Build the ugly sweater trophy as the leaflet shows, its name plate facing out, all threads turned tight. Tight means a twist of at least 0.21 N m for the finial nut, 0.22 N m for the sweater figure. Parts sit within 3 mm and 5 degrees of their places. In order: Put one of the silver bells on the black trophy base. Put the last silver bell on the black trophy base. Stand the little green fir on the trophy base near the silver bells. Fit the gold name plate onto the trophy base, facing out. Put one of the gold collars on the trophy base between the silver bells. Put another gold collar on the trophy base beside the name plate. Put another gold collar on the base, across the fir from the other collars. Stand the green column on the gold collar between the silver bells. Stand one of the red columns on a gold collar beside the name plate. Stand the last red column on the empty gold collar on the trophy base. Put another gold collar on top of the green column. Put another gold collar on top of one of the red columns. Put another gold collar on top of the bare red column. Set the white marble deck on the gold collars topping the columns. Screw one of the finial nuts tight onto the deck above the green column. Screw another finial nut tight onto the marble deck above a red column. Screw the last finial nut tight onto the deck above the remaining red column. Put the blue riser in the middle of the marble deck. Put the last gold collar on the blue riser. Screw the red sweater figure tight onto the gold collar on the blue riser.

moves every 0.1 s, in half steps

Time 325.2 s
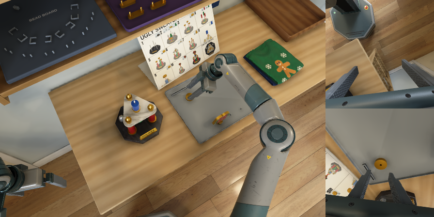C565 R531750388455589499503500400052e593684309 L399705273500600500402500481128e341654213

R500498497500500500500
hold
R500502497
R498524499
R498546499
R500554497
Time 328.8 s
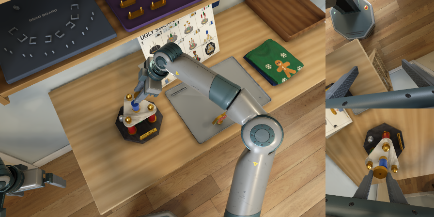C565 R474703359455589499503500400038e567651303 L399705273500600500402500481128e341654214

R460508477
hold
hold
hold
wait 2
R501504498
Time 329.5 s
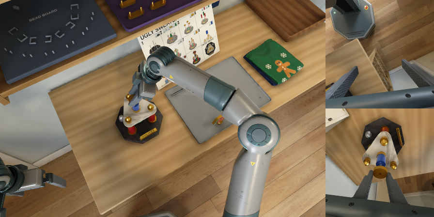C565 R468704356455589498503500400038e565650303 L399705273500600500402500481128e341654213

R503510500
R503514500
R503514500
R501514498
R501514498
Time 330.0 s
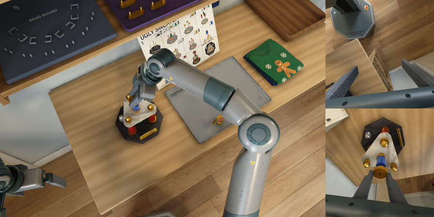C565 R468707356455589498503500400038e565651303 L399705273500600500402500481128e341654213

R502514497
R502514497
hold
hold
hold
R503502500
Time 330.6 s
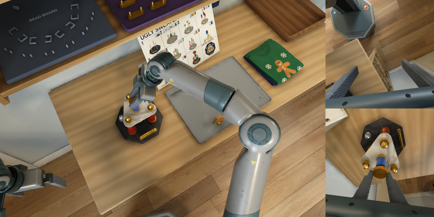C565 R468708356454589499503500400038e566652304 L399705273500600500402500481128e341654214

R506500499
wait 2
R504498498
hold
R502500497
R501502498
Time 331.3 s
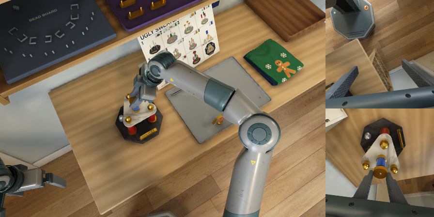C565 R469709356455589499503500400038e566652304 L399705273500600500402500481128e341654213

hold
R501500498
hold
hold
R501506498
R500512497
